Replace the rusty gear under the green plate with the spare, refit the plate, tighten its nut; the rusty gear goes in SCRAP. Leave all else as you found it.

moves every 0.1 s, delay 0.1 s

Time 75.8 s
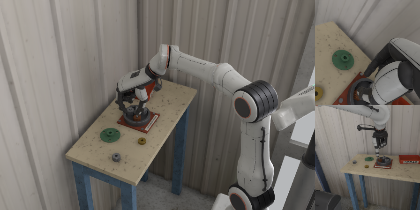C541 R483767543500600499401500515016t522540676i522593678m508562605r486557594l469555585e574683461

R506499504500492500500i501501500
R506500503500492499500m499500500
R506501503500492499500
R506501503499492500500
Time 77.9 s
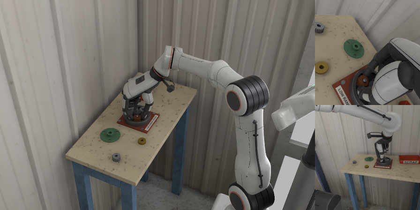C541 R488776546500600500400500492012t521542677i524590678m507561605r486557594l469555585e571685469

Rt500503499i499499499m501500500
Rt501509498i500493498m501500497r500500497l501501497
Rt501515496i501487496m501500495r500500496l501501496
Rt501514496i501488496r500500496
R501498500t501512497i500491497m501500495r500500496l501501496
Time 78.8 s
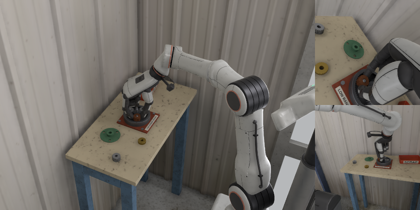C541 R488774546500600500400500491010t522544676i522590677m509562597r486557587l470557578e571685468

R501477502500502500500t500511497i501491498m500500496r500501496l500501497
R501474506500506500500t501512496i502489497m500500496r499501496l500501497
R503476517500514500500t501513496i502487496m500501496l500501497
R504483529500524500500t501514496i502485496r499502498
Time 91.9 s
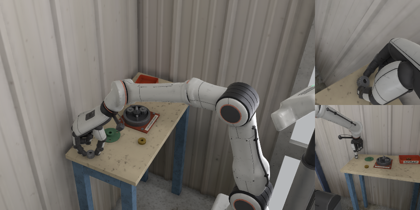C541 R446781500501600500400501491013t521541677i522589678m509562605r486557594l470555584e563684458

Rt501518495i502484495r500500496
R501498500m500500495r500500496l501501496
R501492501t502518495i503484495m500500495r500500496l501501497
R502485502r500500496l501501497
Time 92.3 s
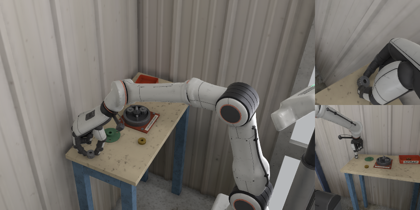C541 R446781500501600500400501491010t521543676i522588678m509562600r486557589l470557580e563684458

R509477509i502484495m500500496r500501496l500501497
R517473518t502517495m500500496r500501496l500500497
R527473529m500500496r499501496l500500497
R534476535m500500496r499501496l500501497
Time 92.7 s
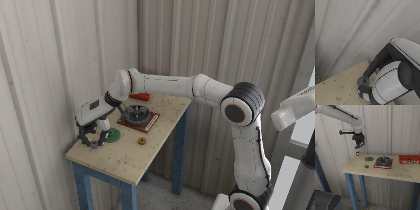C541 R451772506500600500400500491010t521543676i522587678m509562594r486558584l470558576e566683458

R538478539m500501496
R539481541
R539486542m500502498r500502498l500501499
R540489542
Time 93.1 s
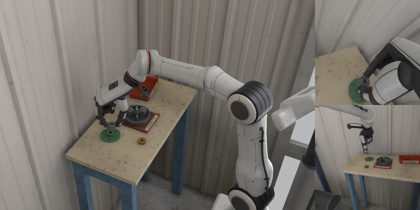C541 R467763523499600500400499491010t521543676i522588678m510563590r486558581l469559573e571683458

R540492542
R538496540
R532503533
R523509524
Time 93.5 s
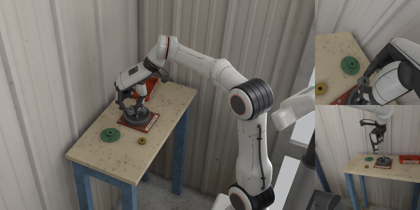C541 R483760541499600499400499491011t521543676i522588678m510564589r486560580l469560573e573683463

R512514513
R505515504
R501510500
hold
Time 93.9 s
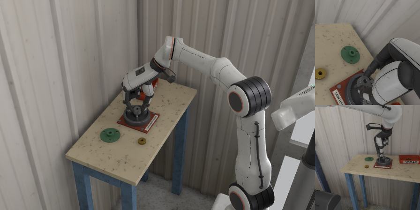C541 R488767546500600499400500491011t521543676i522588678m510564589r486560580l469560573e572684467

hold
hold
R500504499
R500509499
R500512499
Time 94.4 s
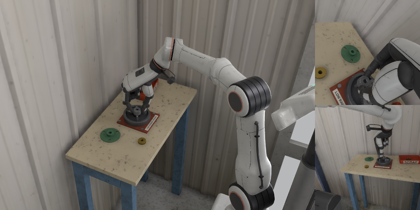C541 R488768546500600499400500491011t521543676i522588678m510564589r486560580l469560573e572684467

R500512500
R500511500
R501511499
R501511500
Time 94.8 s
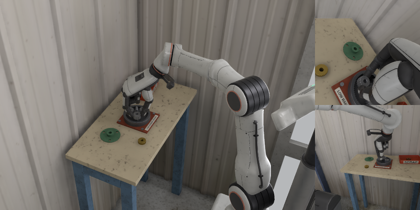C541 R487773546501600499400500491011t521543676i522587678m510564589r486560580l469560573e571685468

R501510500
hold
R501503499
hold
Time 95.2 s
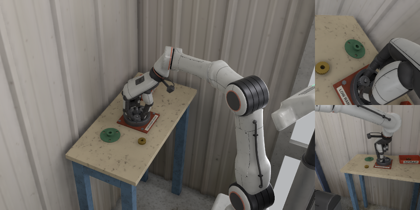C541 R488777546500600499400500491011t521544676i522588678m510564589r486560580l469560573e571685469

hold
R501502500t500508498i501492498
Rt499500500i500499500
R501502501t500499500i500501500
R501501501t500499500i500502500
R500500501t500498500i500502500
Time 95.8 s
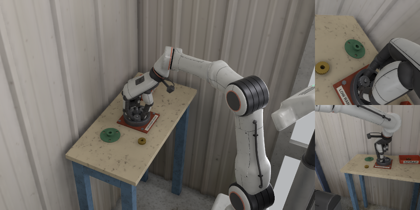C541 R487777546500600499400500491013t521542676i522589678m510564589r486560580l469560573e571685469

R500499501t501497500i500503500
R500498501t500495500i499506500m500497504r500500504l501498503
R501496500i499507500m500499505r500498505l500498504
R501489499t500497500m499498511r500496507l501497508
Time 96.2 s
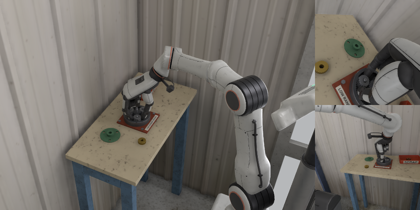C541 R487777547500600499400500491017t521539676i522592678m510564590r486560580l469559573e571685469

R500482499m499501507r500498508l500499504
R496476496i500499500m500500504
R492476493m500500503r500501505l500500502
R487480490m500500503r500500503
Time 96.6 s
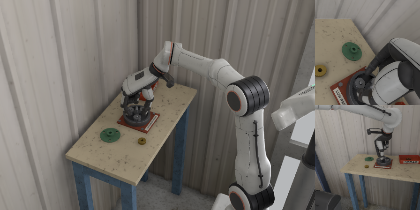C541 R487770546500600499400500491022t521537676i521598678m509562599r486557590l469557579e571685468

R485487489r500500503
R491493492i500499500m500500503l501500502
Rm500500503l501500502
Rm500500503
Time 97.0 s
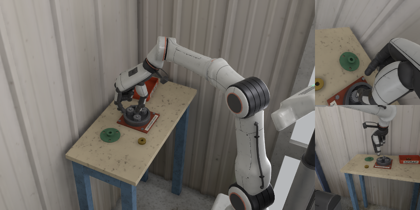C541 R481764542501600500400501491021t521537676i521597678m509562602r486557593l469556582e571684466

R500500500m499500503l500499502
hold
Rt500495502i499507502
Rt500479503i499524503
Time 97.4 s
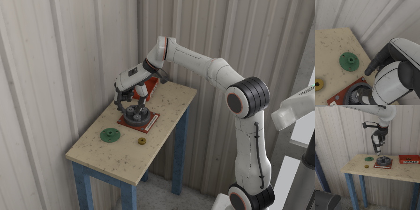C541 R481764542501600499400500491021t521536676i521597678m509561605r486557594l469555584e571684466

Rt500463502i499539501m500501500
Rt501458498i501539497l501500500
Rt501467496i501528495
hold
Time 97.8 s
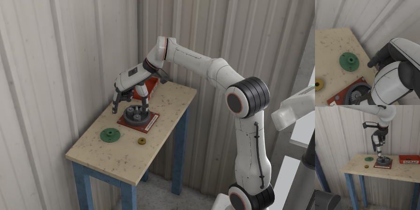C541 R481764542500600499400500491075t521502679i520635680m509562605r486557594l469555585e571684466

hold
Ri500503499
Rt500502501i500497501
R499501498500504500500t500508501i500491501
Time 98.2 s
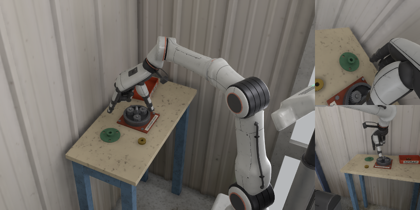C541 R481764542500600499400500491099t522485675i521648676m509562605r486557594l470555584e571684466

R496502496500508500500t500511501i500488501
R495503495500509500500t500513501i500489501
R495503496501509500500i500489500
R495503496501510500500i500487500
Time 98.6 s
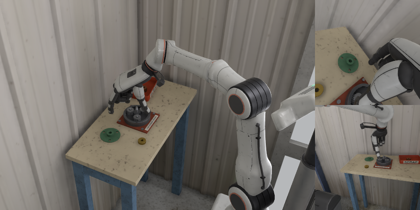C541 R479765541501600499400501502081t522496677i521634678m509562605r486557594l470555584e572683463

R494503495500510501500i500489500
R494503495500509501500t500501498i500489500
R495503495501509500500t500508499i500488497
R495503495501510500500t500510500i500489494
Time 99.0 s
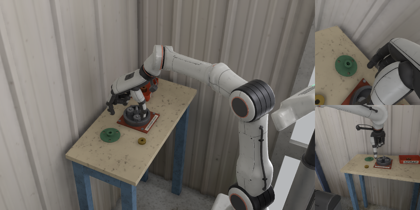C541 R477767539500600499401501515070t522500677i521621678m509562605r486557594l470555584e573683460

R495503495500510500500t499511499i500488485
R495503496500509500500t499511500i502488481
R495503496501509501500t500510499i502489485
R495503495501510501500t500510495i501497493
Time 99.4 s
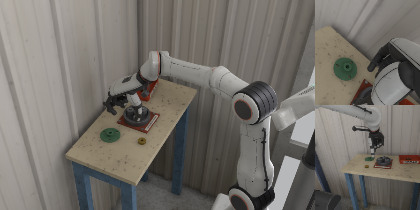C541 R475769537501600499405501530048t521513676i522603663m509562605r486557594l470555584e574682457

R494503495500510500500t501511486i501498499
R494504496500509500500t501512479i500499500
R495504496501509500500t501511483
R495504495501509500500t500504498i500498500
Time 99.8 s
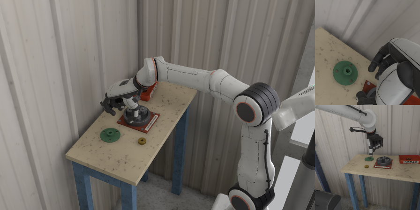C541 R472771535500600499411501546028t523530660i524598656m509562605r486557594l470555584e575682455

R495504495500509500500t499501505i501495499m500500497r500500497l500500498
R495504496500510500500t500501498i500499500m500499500r499500500l500500501
R494503496501510500500i500501500m500500501l500500501
R494503495501509500500t501502494r500500501l500500501
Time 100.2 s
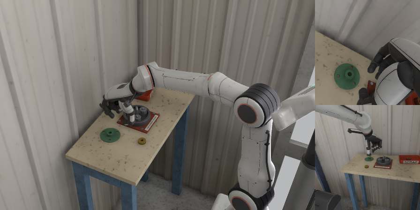C541 R469773534500600499419501558023t523534658i524595656m509561604r486557593l470555584e575682454

R495504495500509500500t500498500i500500499
R495505495500510500500t501501500i499500500
R495505496500510500500
R494505495500510500500
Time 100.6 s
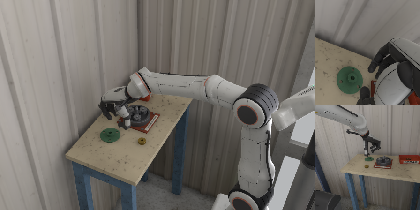C541 R466775532500600499428501570024t523534655i524597656m509562606r486557594l470555585e573682454

R494505496500510500500
R495505496500509500500
R495505496501509500500
R495507495501509500500
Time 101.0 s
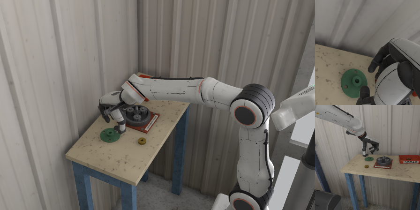C541 R464778530500600499439501580023t524535655i524597656m509562606r486557594l470555585e571682454

R496508496500507500500
R498505498500504500500
hold
hold
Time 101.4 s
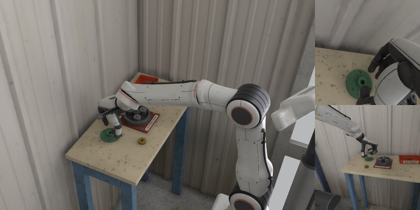C541 R462780529500600499447501585023t524535655i524597656m509562606r486557594l470555585e569682454

hold
R501508500
R501516500
R501517500
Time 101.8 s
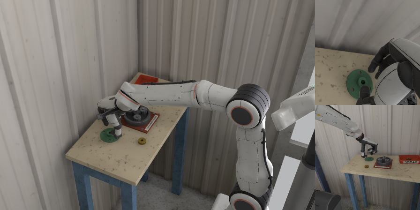C541 R462782529500600500447500585023t524535655i524597656m509562606r486557594l470555585e569683455

R501511500
R501506500
hold
Ri500501501
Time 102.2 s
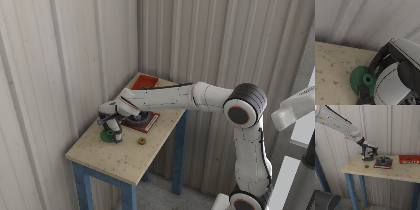C541 R462787529500600500447500585023t524535655i524597656m509562606r486557594l470555585e567683456

R501501499
Rt500503500i500498501
Rt500505500i500496501
hold
Rt500504500i500495500
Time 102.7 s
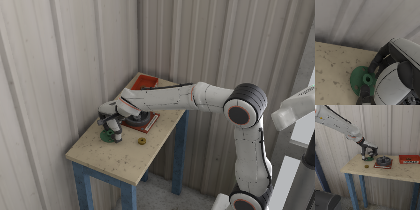C541 R462787529500600500447500585018t524539655i524595656m509562606r486557594l470555585e567683455

Ri501495500
Rt500497500i501495500
Ri501496501
Ri500496501
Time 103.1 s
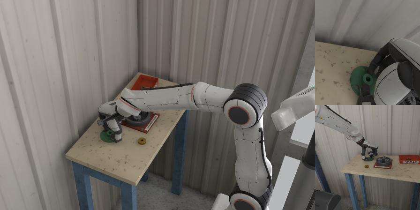C541 R462787529500600500447500585015t524539655i525590656m509562606r486557594l470555585e567683455

Ri500495501
Ri500495500
Ri500495500
Ri500495500
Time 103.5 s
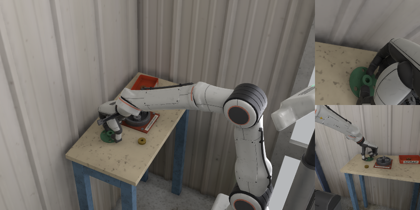C541 R462787529500600500447500585016t524537655i525586657m509562606r486557594l470555585e567683455

Ri500495500
Rt501507499i501498499m500500499
Rt501513497i501495497m500500496r500501496l501501497
Rt502517495i502491495m500499495r500500496l501501496
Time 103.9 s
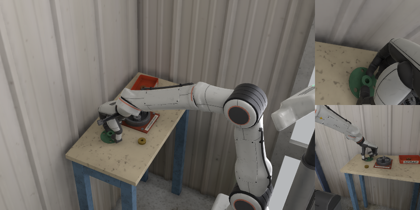C541 R462787528500600500447500585012t524539655i526583656m509562604r486557593l470556584e567683455

Rt502516495i502489495m500500495r500500496
Rt502515495i502488494m500500495r500500496l501501496
R500500500m500500496r500500496
R500496500m500500496r500501496l501501497
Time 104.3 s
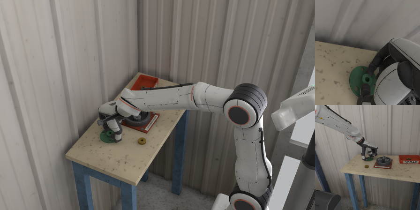C541 R462787528500600500447500585010t524541654i526584656m509562598r486557588l470557579e567683455

R501491500m500500496r500501496l500501497
R503481502m500500496r500501496l500501497
R506473506m500500496r499501496l500501497
R515468514m500501496r499501496l500501497
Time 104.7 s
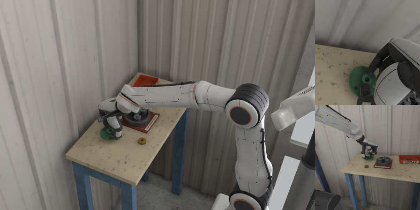C541 R463782529500600500447500585010t524541655i525584656m509562593r486558583l470558575e569683455

R525466523500499500500
R533470531500498500500m500502498r500502498l500501498
R536477535500497500500
R536485534
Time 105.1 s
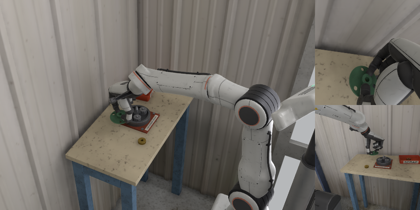C541 R474770540500600500445500583011t524541655i525584656m509563590r486560580l469559573e575681453

R534490532500498500500
R526497524
R516502515
R508502506
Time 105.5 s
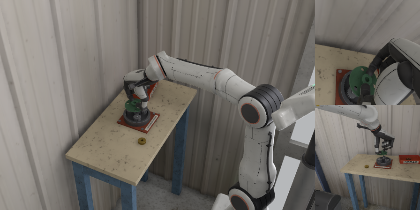C541 R487767553499600499443501582011t524541655i525584656m509564589r486560580l469560572e578681453

R502500501
hold
hold
hold
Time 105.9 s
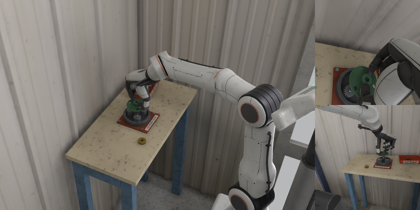C541 R488767554500600499443500582011t524541655i525584656m509564589r486560580l469560572e578681453

hold
hold
R500499499
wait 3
R501502501500502500500
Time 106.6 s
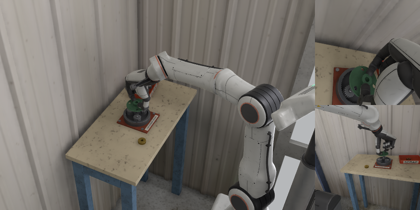C541 R487768554500600499443500582011t524541655i525584656m509564589r486560580l469560572e578681453

R502506503500504500500
R501510502
R501511500500501500500
R501511500
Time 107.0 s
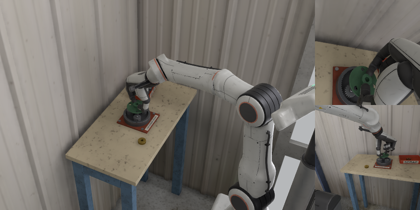C541 R488771554500600499446501584011t524541655i525584656m509564589r486560580l469560572e577681454

R501511500
R500511500
R500509499
R501505499
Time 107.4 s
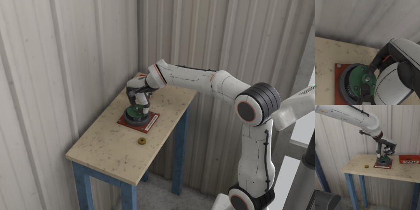C541 R488777555500600499446501584011t524541655i525584656m509564589r486560580l469560572e576682456

R501501499
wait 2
Rt501507498i501494498
Rt499500500i500499500
R501500499t500499500i500501500
R501499500t500498500i500501500
R501494500t500498500i500502500
R500487500t500498500i500502500
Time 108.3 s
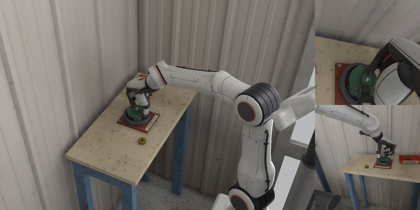C541 R488777554500600499446501584014t524539655i525586656m509564589r486560580l469560572e576682455

R500481499t499493500i498512499m500499506r500500504l501498504
R501481498500499500500t500496500i499511500m500499508r500498505l500498504
R501483495500495500500t500499500i499508500m500500508r500496506l501497508
R502487490500489500500m500500508r500498508l500499505
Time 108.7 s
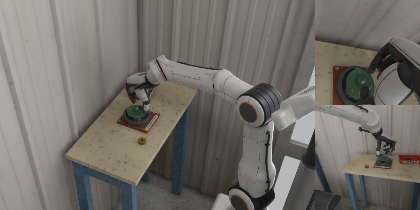C541 R488771554500600499446500584024t523534655i524595656m509563594r486560583l469558575e577681454

R503495483500482500500m500499507r500500506l500500505
R504502478500477500500m500499506r500500506l500500502
R504507476499475500500l500500502
R504509475499474500500m500500502r500500503l501500502
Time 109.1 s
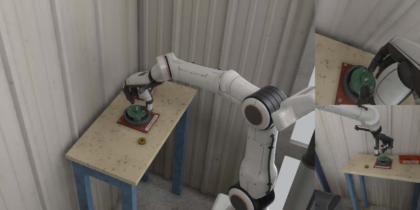C541 R489768548501600500426500568022t524536655i524597656m509562603r486558591l469557581e580681451

R504511475499474500500l501500502
R504513474499473501500
R505515472499471500500l500499501
R505517470499469500500l500499501
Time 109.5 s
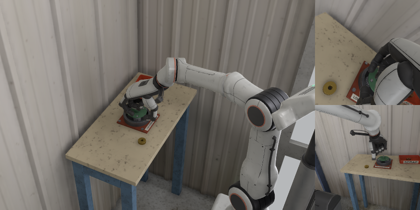C541 R491773535501600501404500528022t524536655i524597656m509562605r486557594l470557584e582681449

R505519469498467500500
R505518472498470500500
R504514478498477500500
R503509486498486499500
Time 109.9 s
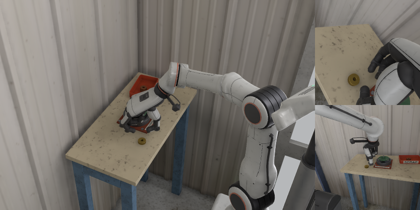C541 R492780524500600501401500487022t524536655i524597656m509562605r486557594l469556584e580681452

R501505493498493499500
hold
R501500500
hold
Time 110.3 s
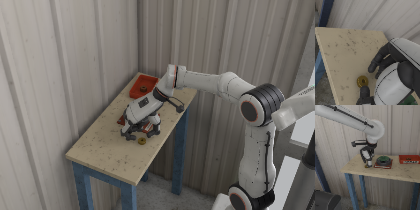C541 R493783520501600500404501473022t524536655i524597656m509562605r486557594l469556584e578681454

hold
R500507499
R499513499
R499514499
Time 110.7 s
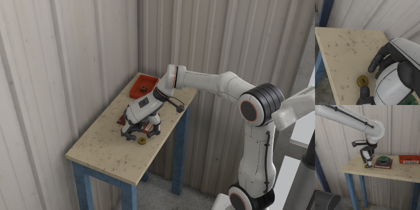C541 R493784520501600500404501473022t524536655i524597656m509562605r486557594l469556584e578681455

R500511500
R501506500
hold
hold
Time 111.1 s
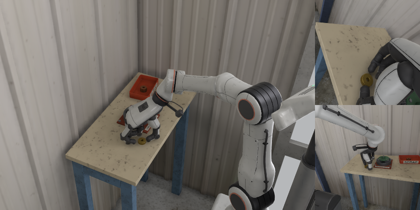C541 R493788520501600499404501474022t524536655i524597655m509562605r486557594l469556584e577682457

Rt501505500i500496501
hold
hold
Rt499498500i500496501
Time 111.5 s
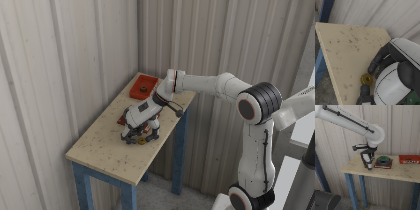C541 R493788520500600499404500474017t524539655i524594655m509562605r486557594l469556584e577682456

Rt499497500
Ri500496501
Ri500496501
Ri500496501
Ri500496501
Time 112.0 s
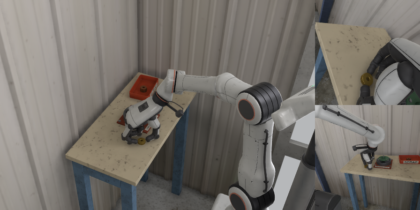C541 R492788520500600499404500474017t524537655i525589656m509562605r486557594l469556584e577682457

Rt501505499i500499500
Rt501509498i501496498m500500496r500500496l501500497
Rt501513496i501493496l501501496
Ri501491497m500500495r500500496
